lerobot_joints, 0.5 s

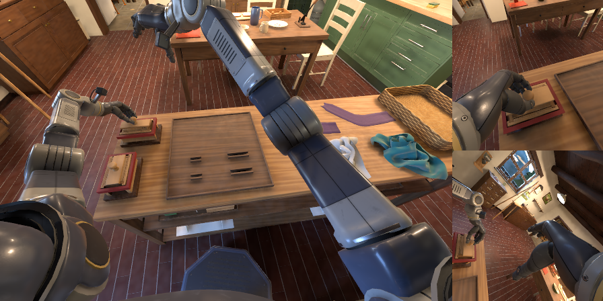R joints -25 91 -36 32 60 -51 -34, 633 282 453, 40 38 -84, 23 84 49, 96, tips 15 -12 123, 21 106 124, 4 106 125, -13 107 122, -28 104 102. L joints 46 73 -44 13 81 -63 -22, 642 508 127, 5 -50 -87, -96 -27 10, 20, tips 15 -35 125, 23 -70 125, 3 -70 124, -12 -83 122, -27 -84 109. Torso joints 579. Base. Camera 109 11 672, 59 6 -80, 11 -99 0
{"right_j1.pos": -24.8, "right_j2.pos": 91.3, "right_j3.pos": -35.7, "right_j4.pos": 31.7, "right_j5.pos": 59.7, "right_j6.pos": -50.6, "right_j7.pos": -34.3, "right_grip.pos": 100, "right_thumb_x.pos": 15.0, "right_thumb_y.pos": -12.1, "right_thumb_z.pos": 123.1, "right_index_x.pos": 21.1, "right_index_y.pos": 105.7, "right_index_z.pos": 124.2, "right_middle_x.pos": 3.9, "right_middle_y.pos": 106.3, "right_middle_z.pos": 125.3, "right_ring_x.pos": -12.5, "right_ring_y.pos": 106.7, "right_ring_z.pos": 121.6, "right_little_x.pos": -28.1, "right_little_y.pos": 104.4, "right_little_z.pos": 102.2, "left_j1.pos": 45.9, "left_j2.pos": 72.9, "left_j3.pos": -44.4, "left_j4.pos": 13.1, "left_j5.pos": 81.1, "left_j6.pos": -63.1, "left_j7.pos": -21.9, "left_grip.pos": 21, "left_thumb_x.pos": 15.1, "left_thumb_y.pos": -34.8, "left_thumb_z.pos": 124.9, "left_index_x.pos": 22.9, "left_index_y.pos": -70.0, "left_index_z.pos": 124.8, "left_middle_x.pos": 3.0, "left_middle_y.pos": -69.9, "left_middle_z.pos": 124.2, "left_ring_x.pos": -12.1, "left_ring_y.pos": -82.8, "left_ring_z.pos": 121.6, "left_little_x.pos": -27.5, "left_little_y.pos": -84.2, "left_little_z.pos": 109.4, "t1.pos": 579.5, "forward.pos": 0.0, "left.pos": 0.0, "turn_left.pos": 0.0}

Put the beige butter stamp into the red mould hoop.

{"right_j1.pos": -24.8, "right_j2.pos": 91.2, "right_j3.pos": -35.7, "right_j4.pos": 31.7, "right_j5.pos": 59.7, "right_j6.pos": -50.6, "right_j7.pos": -34.2, "right_grip.pos": 100, "right_thumb_x.pos": 14.9, "right_thumb_y.pos": -12.0, "right_thumb_z.pos": 123.1, "right_index_x.pos": 21.1, "right_index_y.pos": 105.6, "right_index_z.pos": 124.2, "right_middle_x.pos": 3.9, "right_middle_y.pos": 106.3, "right_middle_z.pos": 125.3, "right_ring_x.pos": -12.6, "right_ring_y.pos": 106.7, "right_ring_z.pos": 121.6, "right_little_x.pos": -28.1, "right_little_y.pos": 104.3, "right_little_z.pos": 102.2, "left_j1.pos": 44.8, "left_j2.pos": 73.0, "left_j3.pos": -43.7, "left_j4.pos": 10.5, "left_j5.pos": 81.5, "left_j6.pos": -62.2, "left_j7.pos": -23.9, "left_grip.pos": 6, "left_thumb_x.pos": 16.3, "left_thumb_y.pos": -50.9, "left_thumb_z.pos": 119.8, "left_index_x.pos": 21.9, "left_index_y.pos": -62.1, "left_index_z.pos": 122.9, "left_middle_x.pos": 3.4, "left_middle_y.pos": -62.7, "left_middle_z.pos": 121.1, "left_ring_x.pos": -12.1, "left_ring_y.pos": -82.7, "left_ring_z.pos": 121.6, "left_little_x.pos": -27.2, "left_little_y.pos": -84.9, "left_little_z.pos": 109.1, "t1.pos": 579.5, "forward.pos": 0.2, "left.pos": 0.2, "turn_left.pos": 0.0}
